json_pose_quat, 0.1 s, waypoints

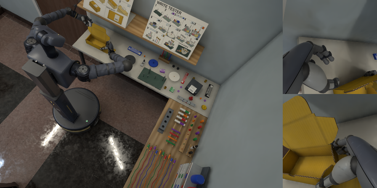R 554 -77 841, 4 88 -47, 100 -5 -1, 94, tips 15 -4 125, 21 106 124, 5 104 126, -13 99 122, -28 98 106. L 673 160 890, -31 -88 -37, -91 16 37, 41, tips 15 -19 124, 24 -75 125, 6 -75 125, -10 -40 66, -21 -39 60. Base. Camera -424 -790 2324, 42 9 -90, 44 -89 12
{"right": {"position": [0.554, -0.077, 0.841], "rotation": [0.358, -0.623, -0.588, -0.371], "gripper": 0.094, "thumb": [0.015, -0.004, 0.125], "index": [0.021, 0.106, 0.124], "middle": [0.005, 0.104, 0.126], "ring": [-0.013, 0.099, 0.122], "little": [-0.028, 0.098, 0.106]}, "left": {"position": [0.673, 0.160, 0.890], "rotation": [0.514, 0.608, -0.563, 0.223], "gripper": 0.041, "thumb": [0.015, -0.019, 0.124], "index": [0.024, -0.075, 0.125], "middle": [0.006, -0.075, 0.125], "ring": [-0.010, -0.040, 0.066], "little": [-0.021, -0.039, 0.060]}, "base": [0.000, 0.000, 0.000]}

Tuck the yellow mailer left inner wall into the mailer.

{"right": {"position": [0.553, -0.076, 0.840], "rotation": [0.364, -0.621, -0.589, -0.367], "gripper": 0.096, "thumb": [0.015, -0.005, 0.125], "index": [0.021, 0.108, 0.123], "middle": [0.005, 0.106, 0.126], "ring": [-0.013, 0.101, 0.122], "little": [-0.028, 0.101, 0.105]}, "left": {"position": [0.674, 0.161, 0.890], "ring": [-0.010, -0.040, 0.067]}, "base": [0.000, 0.000, -0.001]}
